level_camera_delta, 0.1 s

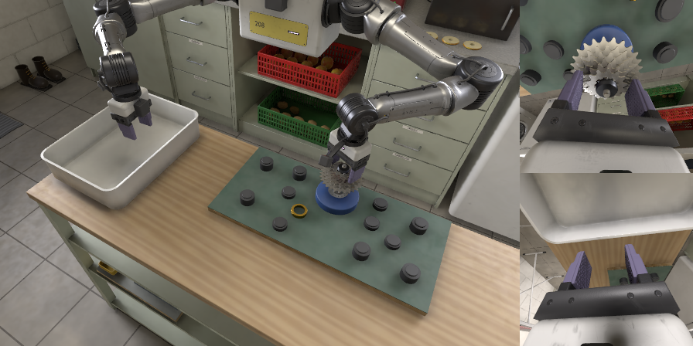R -330 622 769, 0 100 0, 45 0 89, 55. L 220 673 666, 0 100 0, -57 0 82, 68. Base. Camera 813, 0 72 69, 100 0 0

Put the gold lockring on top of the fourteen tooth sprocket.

R500500500 L500494500500500500505 B500500500
